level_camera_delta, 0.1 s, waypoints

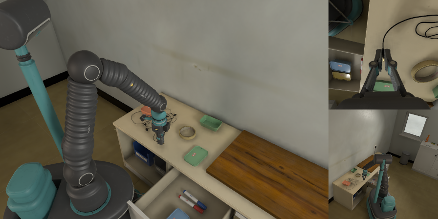R -54 843 837, 0 100 0, 43 0 90, 4. Camera 1282, -3 61 79, 100 4 0

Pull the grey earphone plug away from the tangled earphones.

R495500492500519500496
